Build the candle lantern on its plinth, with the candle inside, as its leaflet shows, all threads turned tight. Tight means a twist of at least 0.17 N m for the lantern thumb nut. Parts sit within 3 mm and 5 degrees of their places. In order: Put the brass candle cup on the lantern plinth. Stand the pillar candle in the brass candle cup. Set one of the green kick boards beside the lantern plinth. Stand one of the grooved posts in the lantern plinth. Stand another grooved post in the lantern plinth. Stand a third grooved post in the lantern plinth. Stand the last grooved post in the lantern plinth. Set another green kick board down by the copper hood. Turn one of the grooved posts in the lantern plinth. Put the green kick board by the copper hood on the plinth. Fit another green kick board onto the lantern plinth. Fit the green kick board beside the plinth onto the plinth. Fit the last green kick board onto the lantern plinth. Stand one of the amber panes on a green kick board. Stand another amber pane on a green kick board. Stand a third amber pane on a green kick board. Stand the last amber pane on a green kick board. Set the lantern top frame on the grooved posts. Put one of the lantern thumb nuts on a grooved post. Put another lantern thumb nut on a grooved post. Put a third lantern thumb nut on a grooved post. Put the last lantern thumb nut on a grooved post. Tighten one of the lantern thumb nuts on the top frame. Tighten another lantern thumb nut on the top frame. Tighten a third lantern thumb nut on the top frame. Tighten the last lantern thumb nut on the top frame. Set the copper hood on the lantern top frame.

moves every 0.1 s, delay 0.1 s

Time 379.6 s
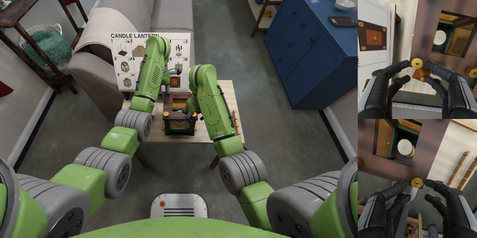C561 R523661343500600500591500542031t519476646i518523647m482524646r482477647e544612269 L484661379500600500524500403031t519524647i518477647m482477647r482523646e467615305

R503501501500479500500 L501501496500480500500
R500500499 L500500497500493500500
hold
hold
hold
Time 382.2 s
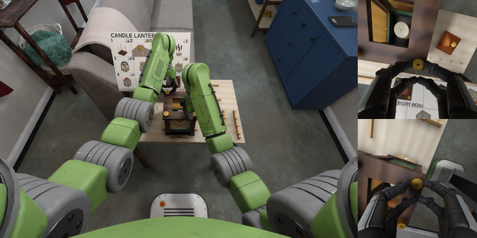C561 R517662346500600500522500403019t519482645i518517646m482507642r482494642e541622275 L489662385500600499400500497019t519518646i518483646m482494642r482507642e470606310

R503499508500558500500e499499510 L508499495500558500500e504495499
R504499507500559500500 L508499494500558500500e503494497
R506499506500559500500 L506498492500559500500e502495495
R508499505500559500500 L505499491500559500500e501497494
R508499503500559499500 L503499490500559500500e500497493
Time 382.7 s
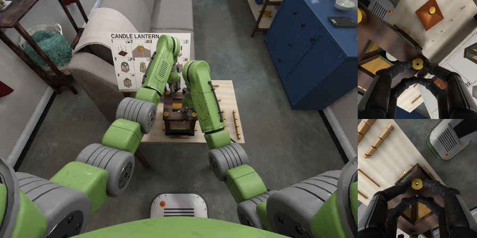C561 R518663350500600500427500432019t519482645i518517646m482507642r482494642e540624280 L493663383499600500447500585019t519518646i518483647m482494642r482507642e472604308

R509499501500559499500 L501498490500559500500
R509499499500558500500 L499499490500559500500
R510499498500558500500 L498499490500559500500
R509499496500558500500 L496499491500559500500
R508499494500559500500 L494499492500559500500
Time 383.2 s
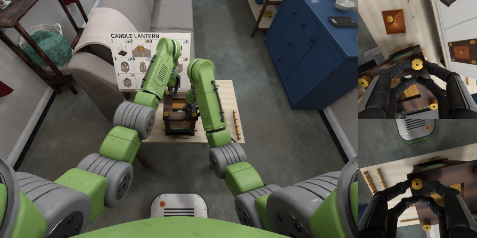C561 R522663351500600500405500530019t519482645i518517646m482507642r482494642e541628281 L493663378500600500548500588019t519517646i518482647m482494642r482507642e471604303

R507499492500559500500 L493499493500559500500
R506499492500559500500 L492499495500559500500
R504499491500559500500 L491499497500559500500
R502499490500559500500 L491499499500559500500e496497501
R500499490500559500500 L492499501500559500500e497501503
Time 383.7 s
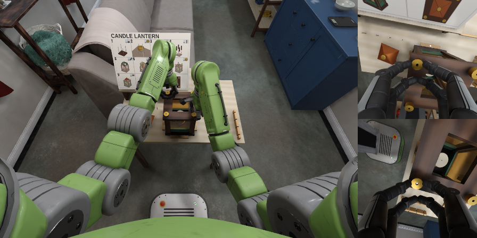C561 R525663348500600500479500598019t519482645i518517646m482507642r482494642e543628278 L489663376500600500600500502019t519517646i518482647m482494642r482507642e469601301

R498499490500557500500 L492499502500557500500
R498499492500547500500 L494499503500548500500
R498499494500536500500 L496499502500537500500
R499499496500520500500 L498499501501521500500e500500503
R500499498500508500500
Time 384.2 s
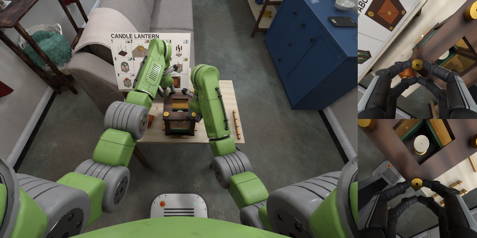C561 R524663344500600500563500577019t519482646i518517646m482507642r482494642e543629274 L485663377501600500563499423019t519517646i518482647m482494642r482507642e467599302

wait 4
L501498498
hold
hold
R501499499500498500500t500508497i500488496m500497499r500503499 L501498498500498500500t500492498i500514495m500503499r500497499
R501499499500494500500t500503499i500496499m500499500r500501500 L502498498500495500500t500497500i500505499m500501500r500499500
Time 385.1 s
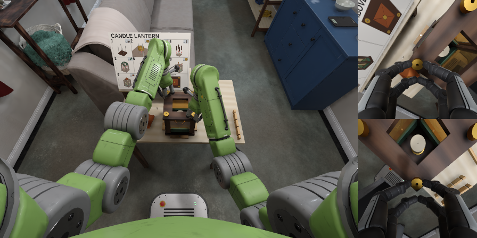C561 R524663344500600500568500573019t519482646i518517646m482507642r482494642e543628274 L485663378501600500558500419019t519517646i518482647m482494642r482507642e467600302

R502497500500485500500t500499500i500501500m500501500r500499500 L503497497500486500500t500501500i500499500m500499500r500501500
R503496502500475500500t500499500i500501500m500501500r500499500 L504496495500475500500i500499500m500499500r500501500
R503495505500459500500t500498500i500501500m500502500r500498500 L506495494500459500500t500502499i500499499m500498500r500502500
R502496507500446501500t500498500i500502500m500503500r500497500 L508496494500446500500t500502499i500499499m500497500r500502500
R501497508500439501500t500497500i500503500m500503500r500497500 L509497496500439500500t500505500i500497499m500492501r500507501
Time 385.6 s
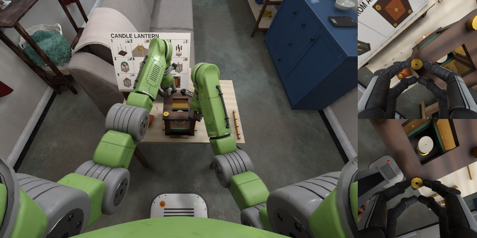C561 R525662345500600499537500593023t519480646i518519646m482508642r482492643e543626275 L486661376501600500583500445024t518519646i518479648m482493643r482508642e468602301

R499498508500438500500t500498500m500508501r500492501 L509499498500438500500t500503501m500489503r500510503
R497499507501439500500i500502500m500510503r500490503 L509500500500438500500t500502501m500489503r500511503
R494499507501438500500i500502500m500510503r500490503 L509499502500438500500m500491503r500508503
R493499505500438500500t500500501m500507503r500492503 L508499504500438500500t500501500r500506502
R492499504500438500500t500499501m500504502 L507499506500438500500
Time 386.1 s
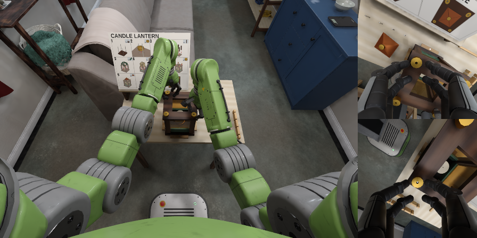C561 R524661350500600500434500575029t519477646i518522647m482518645r482482645e543620278 L491661376500600500587500549031t518523647i518476647m482480646r482520645e470606302

R492500501500439500500m500503501r500497501 L505499507500438500500i500501500m500498500
R491499500500438500500 L503498507500438500500
R490499498500438500500 L500499508501438500500
R491499496500438501500r500499500 L498499508501438500500
R492499493500438500500 L496499508501438500500
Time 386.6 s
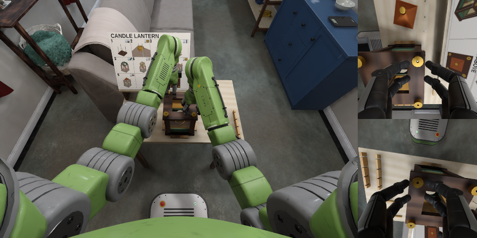C561 R520661351500600500403500475031t519477647i518523647m482523647r482477647e541615278 L494661380499600500494500600031t518524647i518477647m482477646r482523647e472607307

R493499492500439500500e500480493 L494499507500438500500e500500506
R495499491500438500500e500485492 L492499505500438500500e497499509
R497499490500438501500e501495493 L492498504500438500500e496499506
R499500489500438500500e501505493 L491499501500438500500e496500504
R500499490500438500500e502505494 L490499500500438500500e495502501
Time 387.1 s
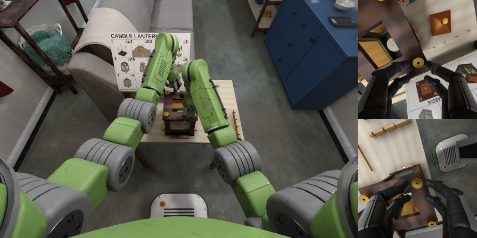C561 R517661348500600500480500402031t519476647i518523647m482523647r482477647e541609275 L491661384500600499408500539031t518524647i518477647m482477646r482523647e471607310

R502499490500439500500e502506494 L490499497500438500500e497500501
R505500491500439500500 L491499495500438500500
R507499492500438500500 L492499493501438500500e495512497
R508500493500437500500 L492500492500438500500
R509499495500438500500e503510499 L494499491500438500500e497505499
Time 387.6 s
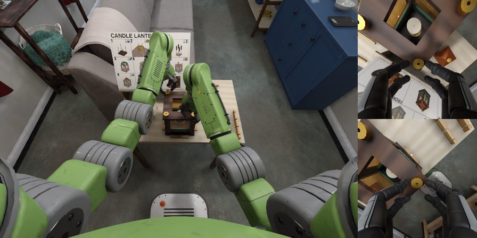C561 R518661343500600500579500438031t519476647i518523647m482523647r482477647e542609270 L486660384500600500424500435031t518524647i518477647m482477646r482523647e469610309

R509499498500438500500 L496499490500438500500
R509501500500438500500 L499502488500439500500
R508503501500440500500 L500503489500440500500
R507503502500450500500e501506505 L502502491500450500500e500505498
R505503501500463500500 L502503493500463500500
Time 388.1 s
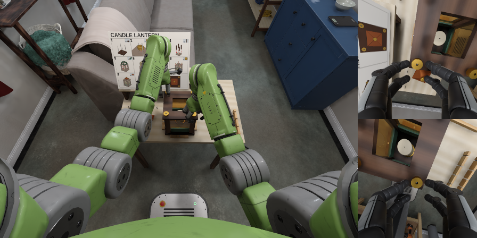C561 R523661343500600500591500542031t519476647i518523647m482523647r482477647e544609269 L485661379501600500524500403031t518524647i518477647m482477646r482523647e467615305

R502502501500480500500 L501501496500480500500
L500500498
R500499499
R500499498500500500500
hold
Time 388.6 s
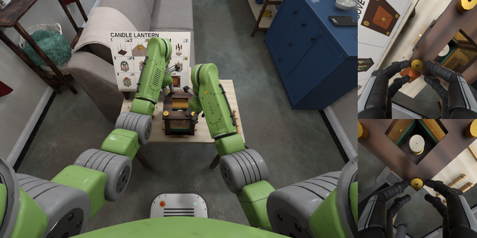C561 R524662344500600500571500570031t519476647i518523647m482523647r482477647e544611270 L485661378500600500555500417031t518524647i518477647m482477646r482523647e468616304

hold
Rt500503500i500497500m500497500r500503500 Lt500497500i500503500m500502500r500497500
Rt500509500i500492500m500491500r500508500 Lt500491500i500508500m500508500r500491500
R500499499500501500500t500504500i500497500m500497500r500503500 L500499499500501500500t500493500i500505500m500506500r500495500
Rt500505498i500493498m500493498r500507498 Lt500497498i500506498m500506498r500494498
R500499499500501500500t500508497i500489496m500489496r500511496 L499499498500501500500t500495497i500511495m500508496r500491496
R500499499500503500500t500512495i500484494m500485494r500515494 L499499499500503500500t500491496i500516494m500513495r500487494
